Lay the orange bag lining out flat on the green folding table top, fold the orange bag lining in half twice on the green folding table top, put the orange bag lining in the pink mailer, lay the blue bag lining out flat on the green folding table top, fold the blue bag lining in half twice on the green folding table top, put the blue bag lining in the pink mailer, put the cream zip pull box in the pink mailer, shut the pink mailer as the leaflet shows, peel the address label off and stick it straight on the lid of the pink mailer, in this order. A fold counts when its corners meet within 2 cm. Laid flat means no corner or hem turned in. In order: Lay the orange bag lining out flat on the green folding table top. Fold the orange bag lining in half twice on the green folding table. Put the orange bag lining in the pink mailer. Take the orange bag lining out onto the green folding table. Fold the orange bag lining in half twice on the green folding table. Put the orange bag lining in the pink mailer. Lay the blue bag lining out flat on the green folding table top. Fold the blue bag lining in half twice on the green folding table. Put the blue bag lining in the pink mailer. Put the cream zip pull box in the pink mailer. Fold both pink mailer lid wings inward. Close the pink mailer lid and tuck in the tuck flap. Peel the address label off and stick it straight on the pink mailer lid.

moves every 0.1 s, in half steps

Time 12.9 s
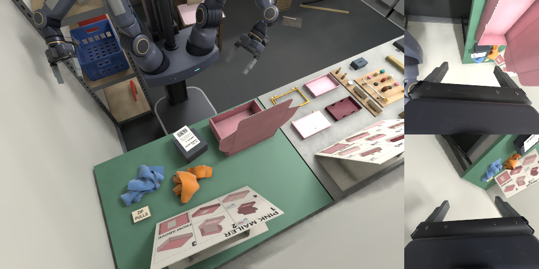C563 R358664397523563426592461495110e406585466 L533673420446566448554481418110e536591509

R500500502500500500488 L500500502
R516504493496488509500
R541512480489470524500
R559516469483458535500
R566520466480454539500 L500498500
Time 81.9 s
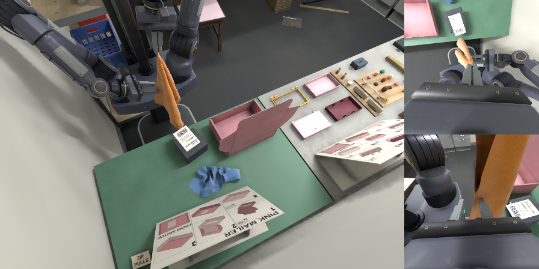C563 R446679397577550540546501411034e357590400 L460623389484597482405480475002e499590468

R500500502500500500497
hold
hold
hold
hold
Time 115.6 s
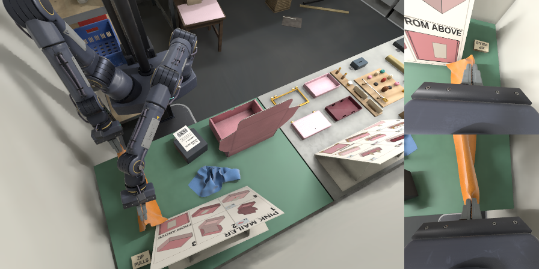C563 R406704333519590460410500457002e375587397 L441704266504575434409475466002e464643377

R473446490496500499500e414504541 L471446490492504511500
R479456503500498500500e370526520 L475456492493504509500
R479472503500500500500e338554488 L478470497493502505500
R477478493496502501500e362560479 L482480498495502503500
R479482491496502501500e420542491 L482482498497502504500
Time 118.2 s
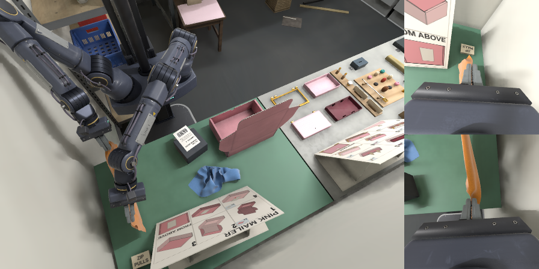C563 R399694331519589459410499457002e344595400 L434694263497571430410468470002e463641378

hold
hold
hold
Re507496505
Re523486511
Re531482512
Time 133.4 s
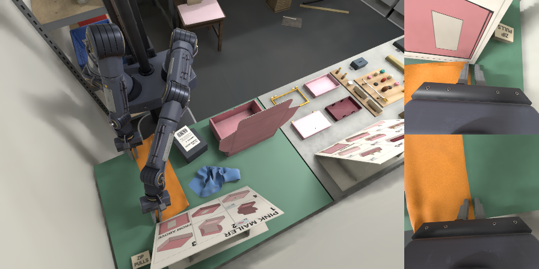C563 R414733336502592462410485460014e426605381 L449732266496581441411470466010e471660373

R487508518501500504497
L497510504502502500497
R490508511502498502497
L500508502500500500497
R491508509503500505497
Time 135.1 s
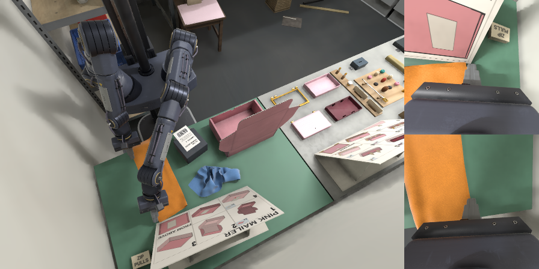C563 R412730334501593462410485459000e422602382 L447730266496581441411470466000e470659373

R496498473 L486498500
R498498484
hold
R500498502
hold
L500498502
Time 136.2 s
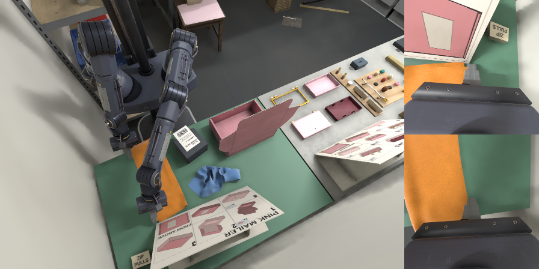C563 R410730337501593462410484459000e422602382 L446730266496581441411470466000e469660373

R492512527 L506512503
R496518514 L504518503
R497518508 L501516504
R497508510 L499508504
R494506513
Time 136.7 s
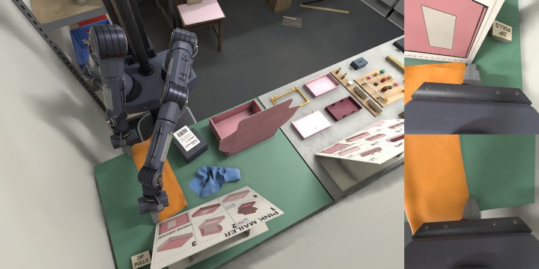C563 R408733340501593462410485460000e428606382 L447732266496580441411470466000e469662373

R494506515
R492504515
R492504517
R492506515
hold
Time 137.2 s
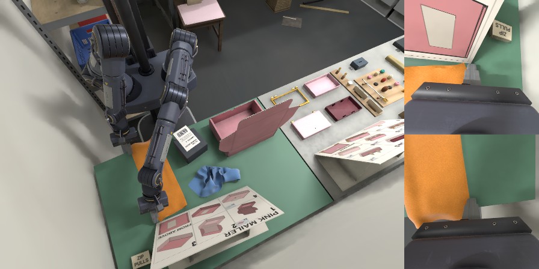C563 R407733342502592462410485460000e429606383 L447732266496580441411470466000e469662373

hold
hold
R495482505 L501484504
R495462505502500502540 L503462506502504498540
R500452502500500500540 L507446521503514494540
R502458502500500500540 L516448543503528490540
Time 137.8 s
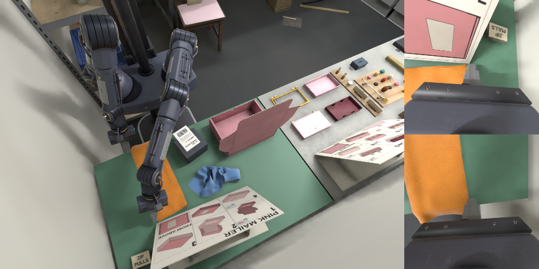C563 R407727343501593462410485460005e421599388 L447727267495581442409472469000e471656373

R504468499500500500540 L526456562506542485540
R505478497500500500540 L530466573509552481540
R505482497 L530470577509556479536
R505482497 L533470581509558479500e582454532
R506484499 L531470581509558479500e576464533
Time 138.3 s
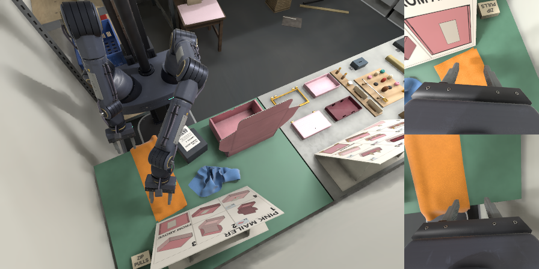C563 R408721342501593462410485459059e411593391 L454717285485586452401489511060e490637381

R506484497 L533470581511558479500e570470534
R505484497 L531470583511558477500e560472535
R505484495 L525476580511556479500
R507484495 L506494575513556482500
R507484491 L484512572517558482500
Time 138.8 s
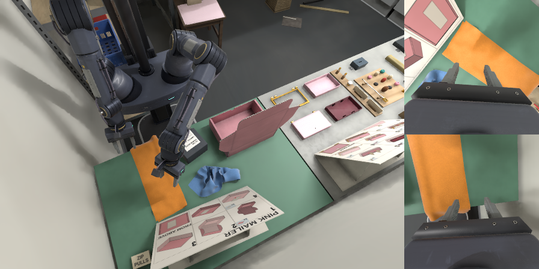C563 R409717340501593462410485459059e405591393 L461711305481593468418503557060e505630389

R508484487 L468526572519558482500
R508486485 L462532567518554484500
R508488487 L463532564518550486500
R507488491 L471526552516542488500
R505492495 L483514534509526491500
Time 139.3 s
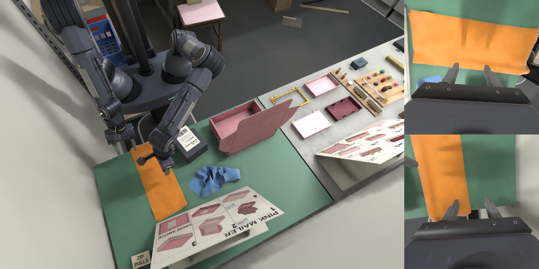C563 R411714336501593462410485460059e400590393 L452719321485598491453501588060e502632386

L494504513
hold
hold
L500498502
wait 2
R498498498499496504500
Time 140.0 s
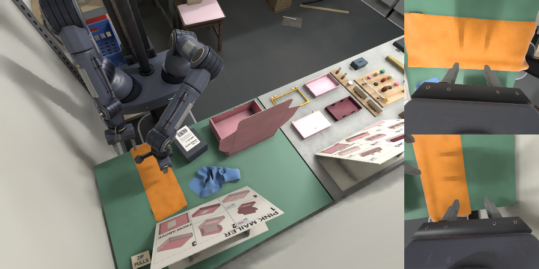C563 R412714336501593462410485459059e400590393 L451720322486599493457500590060e501632386

R499498492501492506500
R500500488501488508500
R498500484503486510500e506504485
R499500480502482514500e511506481
R499500478504476515500e507508479
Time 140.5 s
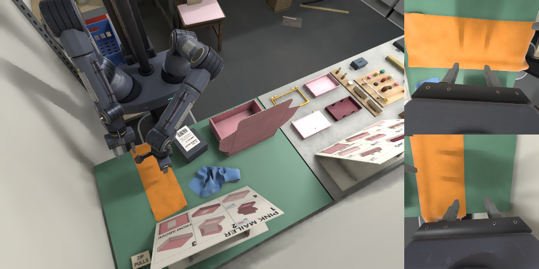C563 R411714331497593464418477448059e401590390 L452719322486599493457500590060e501632386

R500502474506472517500e506510475
R500502474508470517500e504512472
R502502472512468518500e504512468
R504504472514464518500e502514468
R508506473514462516500e501516466
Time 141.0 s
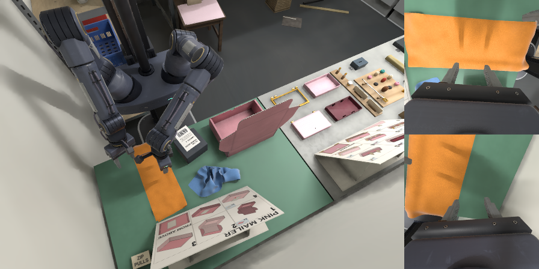C563 R412715324492595471441472424059e401593383 L452720322486599493457500590060e501632386

R510506475516458512500e499516465
R511506475519456511500e499516464
R513506478519454507500e497518461
R517506480518454504500e495518463
R519506482518454500500e493520463
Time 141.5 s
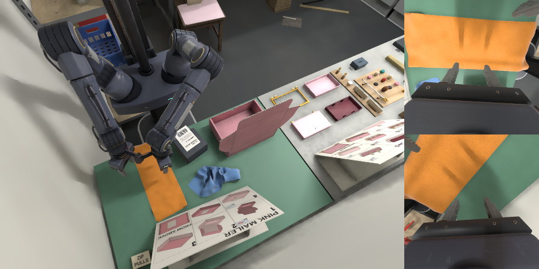C563 R416717317494599484478483404059e401597373 L451720322486599493457500590060e501632386

R523506483519454497500e493520465
R523502483517454492500e491520464
R524502485515456492500e491520466
R524500487514458490500e488520468
R524498487512460488500e490520472
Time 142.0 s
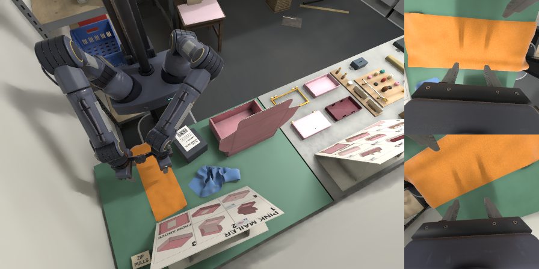C563 R422718313504600499516498401059e398602365 L452720322486599493457500590060e501632386

R522496487510464485500e489518474
R519496491508468487500e491516477
R515496492506474489500e491514481
R513496494503478490500e492512485
R511496495501484492500e493510489
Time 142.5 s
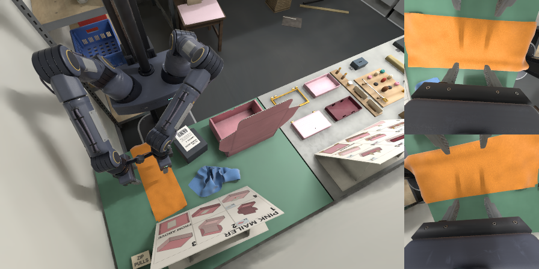C563 R426717310513599507540501408059e396606360 L451720322486599493457500590060e501632386

R508496499501488494500e497506492
R504498501501494496500e499504494
hold
hold
R500498502
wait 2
L500522502500500500497
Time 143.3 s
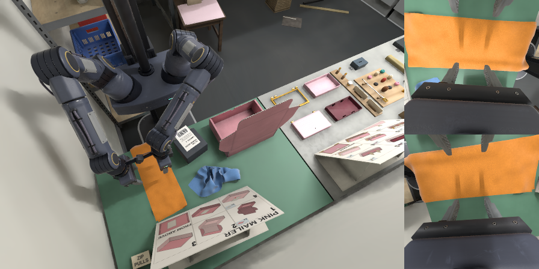C563 R427717310516598508544500410059e395606359 L451720322486599493457500590060e501632386

L500544502500498500500
L500550502
L499542504
L499538504500500500497
L500532502e503526490
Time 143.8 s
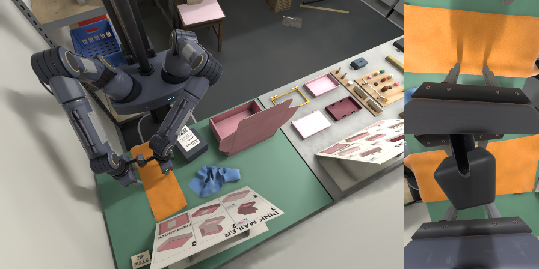C563 R427717310516599507544500410059e395606359 L451731322486599493456500590054e500637383

L500520500
hold
L500498502498500500497
hold
hold
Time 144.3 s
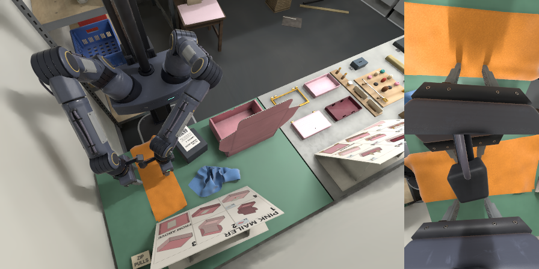C563 R427717310516599507544500410059e395606359 L451733322486599493456500590051e501640382

hold
hold
L502498502
L502498502500500500504
hold
hold
L502498502500500500497
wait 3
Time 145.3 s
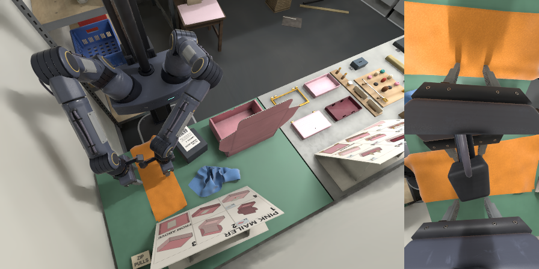C563 R427717310516599507544500410059e395606359 L451733322486599493456500590055e501640383

L500500502
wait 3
L500500502
L500504502
L500506502
L498510502
L498510502500500500497
L500508502
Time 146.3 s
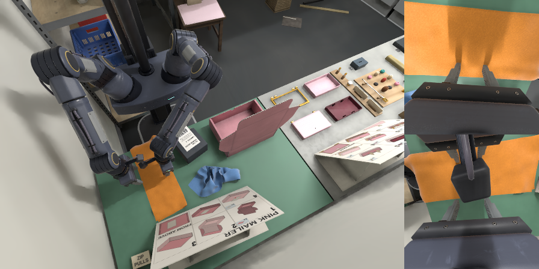C563 R427717310516599507544500410059e395606359 L451734322486599493456500590052e501640382

hold
hold
L500506502500500500497
hold
L499508504500500500497
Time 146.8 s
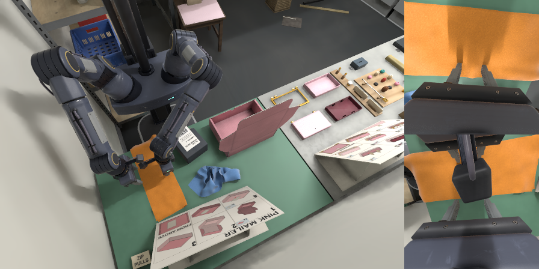C563 R427717310516599507544500410059e395606359 L451734322486599493456500590047e501640382

hold
L499508504500500500497
hold
hold
hold
L499506504500500500497
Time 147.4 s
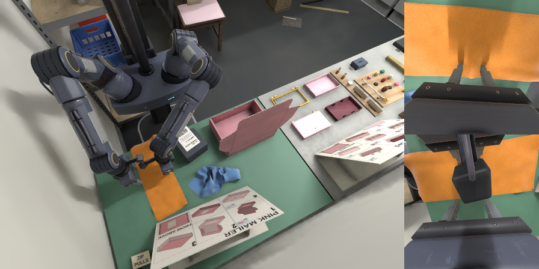C563 R427717310516599507544500410059e395606359 L451734322486599493456500590041e501640382

hold
L501508504500500500497
hold
L501508504500500500497
hold
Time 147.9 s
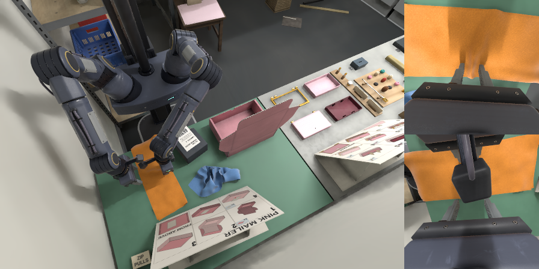C563 R427717310516599507544500410059e395606359 L451734322486599493455500590034e501640382

L499508504500500500497
hold
hold
hold
L501508504500500500497
hold
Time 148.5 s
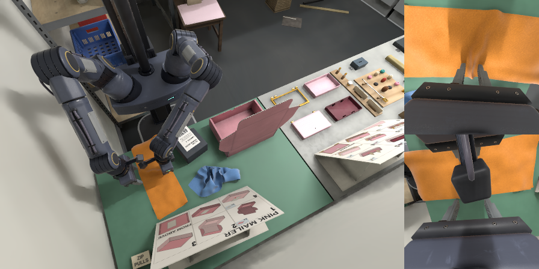C563 R427717310516599507544500410059e395606359 L451734322486599493455500590028e501640382

L502508502500500500497
hold
L501508504500500500497
hold
L501508504500500500497
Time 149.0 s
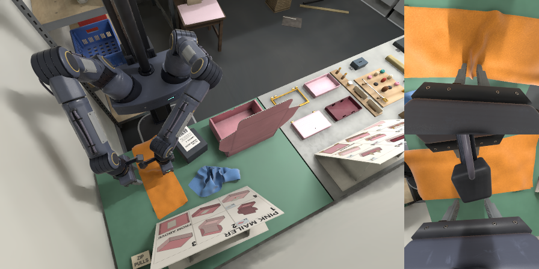C563 R427717310516599507544500410059e395606359 L451734322486599493455500589023e501640382

hold
hold
hold
L501510504500500500497
hold
L501508504500500500497
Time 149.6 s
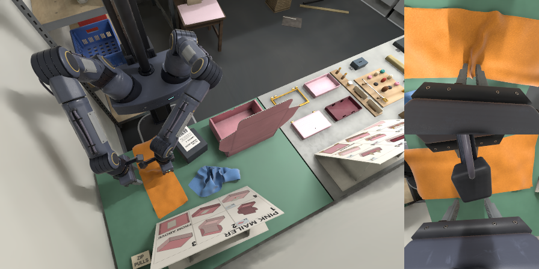C563 R427717310516599507544500410059e395606359 L451734322486599493455500589018e501640382

hold
L501508504500502500497
hold
L501508504500500500497
hold
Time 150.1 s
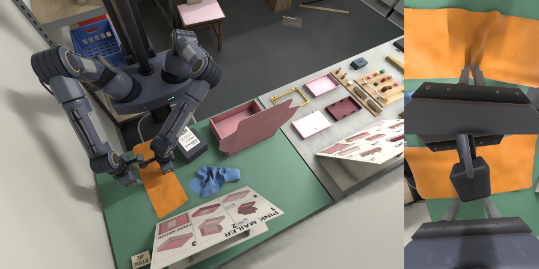C563 R427717310516599507544500410059e395606359 L451734322486599492456500590011e501640382

hold
hold
L501508504500500498497
hold
L501510504502500500497
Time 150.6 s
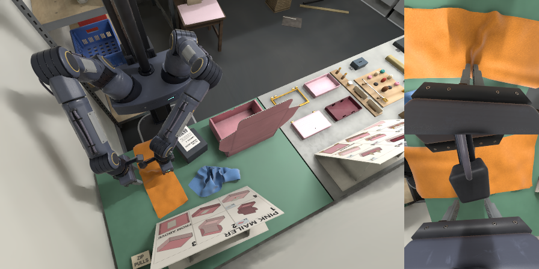C563 R427717310516599507544500410059e395606359 L451734322486599492456501590002e501640382

L501508504
hold
hold
hold
hold
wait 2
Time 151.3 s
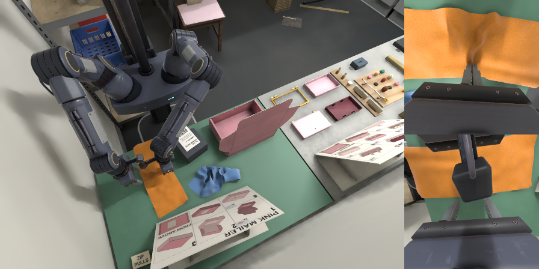C563 R427717310516599507544500410059e395606359 L451734322486599493455500590002e501640382

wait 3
L501496504497500506500
L501482504494500511500
L501468504492500517500
L499462504492500517500
L501462504492500517500
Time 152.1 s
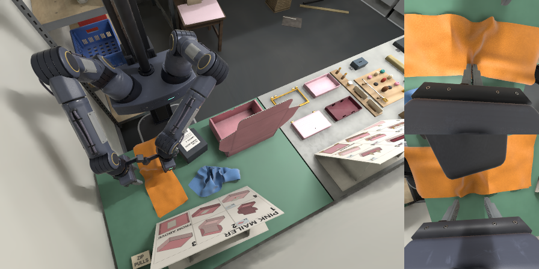C563 R427717310516598508544500410059e395606359 L451729322476596488455500589002e507638386

L500466502492500515500
L500478502495500509500
L500490502
hold
hold
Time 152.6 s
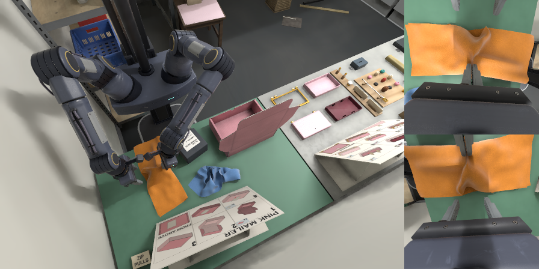C563 R427717310516599507544500410059e395606359 L451724322469594484455500589002e512636389

R508508503500500500511 L499510504503500496500
R514520504 L499520504503500492500
R518526504500498502500 L500526502505500491500
R518526504 L500524502505500493500
R520526505 L500524502503500492500
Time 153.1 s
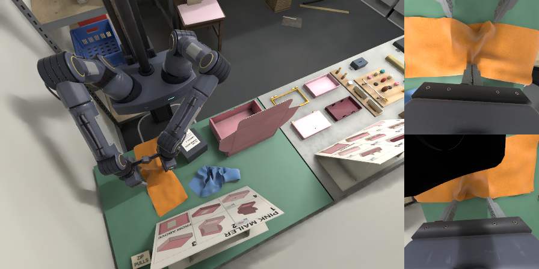C563 R430723310515599508544500410070e398609357 L451729322475596488455500589002e508638386

R518524504498500502500 L499524504503500490500
R510514503
hold
L502498502
hold
R500498502500498500504
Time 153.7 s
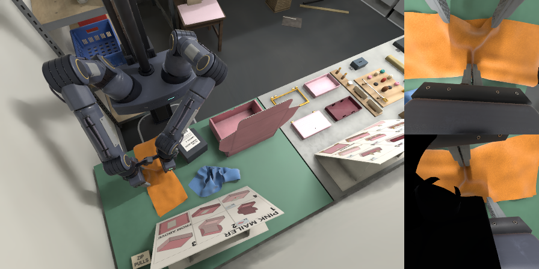C563 R432725310514599507544500410070e400611356 L451732323478597489455500589002e506639385

R501508504
R503526505500500500500
R503536506
R503536505
R503524505
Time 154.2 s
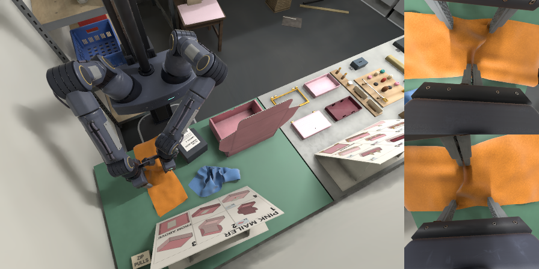C563 R433733311514599507545500411074e402614353 L451732323478597489455500589002e506639385

hold
hold
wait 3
R500502502
R500506502
R502508502
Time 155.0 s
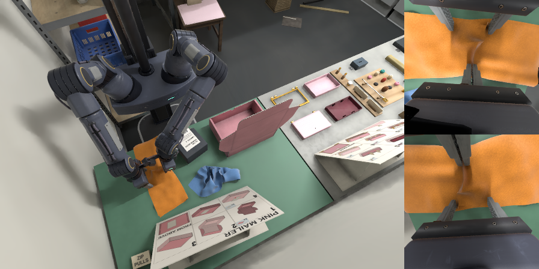C563 R433733311514599507545500411074e402615352 L451732323478597489455500589002e506639385

R502508502500500500497
hold
hold
R500506502
hold
R499506504500500500497
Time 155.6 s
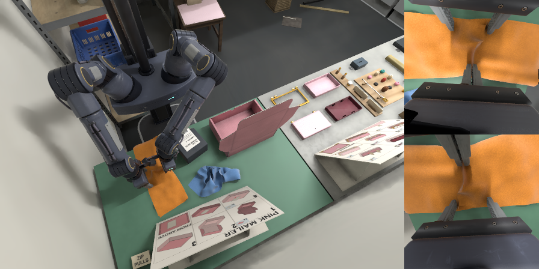C563 R433733311514599507545500411072e402615352 L451732323478597489455500589002e506639385

hold
R499506504500500500497
hold
R499504504500500500497
R499506504
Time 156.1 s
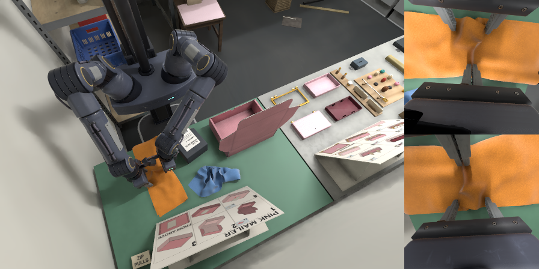C563 R433733311514599507545500411063e402615352 L451732323478597489455500589002e506639385

R500506502500500500497
hold
R499506504502500500497
hold
R499506504
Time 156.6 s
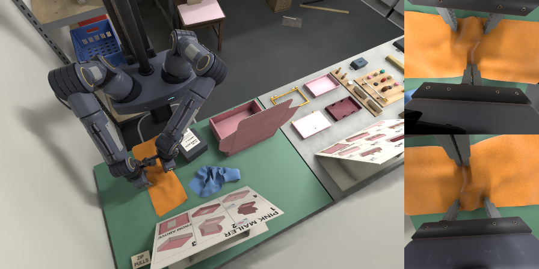C563 R433733311514599507545500411058e402615352 L451732323478597489455500589002e506639385

R499506504500500500497
hold
R499506504500500500497
hold
R499508504500500500497
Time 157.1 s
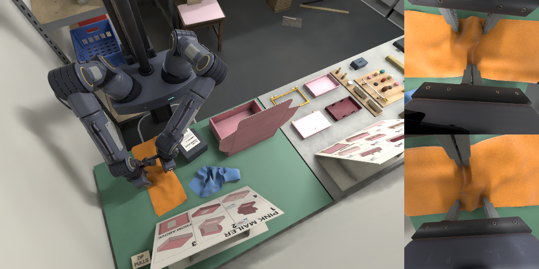C563 R433733311514599507545500411052e402615352 L451732323478597489455500589002e506639385

hold
R499506504502500500497
hold
R499506504500500500497
hold
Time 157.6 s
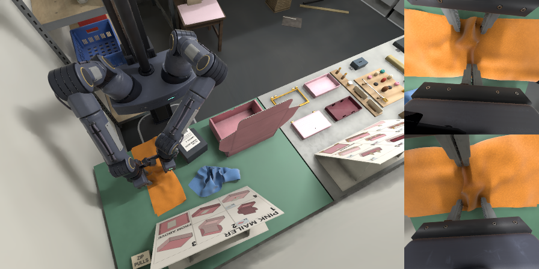C563 R433733311514599507545500411044e402615352 L451732323478597489455500589002e506639385

R499506504500500500497
hold
R499506504500500500497
hold
R499508504502500500497
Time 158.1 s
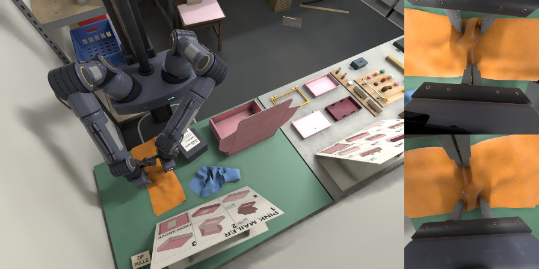C563 R433733311514599507545500411039e402615352 L451732323478597489455500589002e506639385

hold
R500506502500500500497
hold
R497506504500500500497
hold
